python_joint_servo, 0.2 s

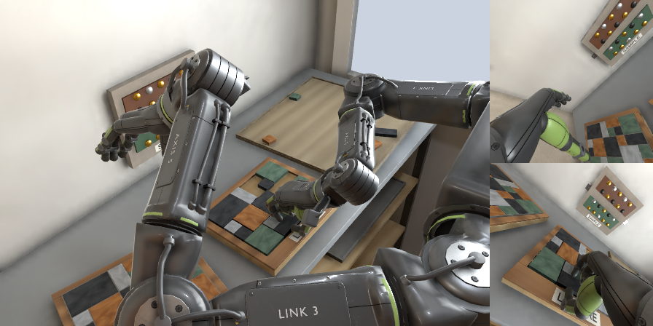R joints 76 8 -96 122 33 -109 110, 376 43 27, 13 1 -99, 99 -6 13, 14, tips 18 27 107, 18 66 108, 7 45 63, -10 43 56, -22 42 51. L joints 95 49 -64 112 55 -104 44, 513 260 274, 14 30 -94, -99 0 -15, 96, tips 15 12 123, 21 -106 124, 4 -106 125, -13 -107 122, -28 -104 102. Torso joints 367. Base. Camera 45 570 701, 50 -60 -63, -80 -60 -5
right.servo_j([1.331, 0.143, -1.667, 2.126, 0.575, -1.898, 1.927])
right.gripper.move(0.014)
right.move_thumb(0.018, 0.027, 0.107)
right.move_index(0.018, 0.066, 0.108)
right.move_middle(0.007, 0.045, 0.063)
right.move_ring(-0.010, 0.043, 0.056)
right.move_little(-0.022, 0.042, 0.051)
left.servo_j([1.665, 0.855, -1.118, 1.948, 0.963, -1.817, 0.768])
left.gripper.move(0.096)
left.move_thumb(0.015, 0.012, 0.123)
left.move_index(0.021, -0.106, 0.124)
left.move_middle(0.004, -0.106, 0.125)
left.move_ring(-0.013, -0.107, 0.122)
left.move_little(-0.028, -0.104, 0.102)
torso.move(0.367)
base.move(0.000, 0.000, 0.000)

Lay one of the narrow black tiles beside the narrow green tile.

right.servo_j([1.334, 0.144, -1.662, 2.127, 0.580, -1.899, 1.924])
right.gripper.move(0.019)
right.move_thumb(0.017, 0.023, 0.108)
right.move_index(0.018, 0.070, 0.108)
right.move_ring(-0.010, 0.044, 0.055)
right.move_little(-0.021, 0.042, 0.051)
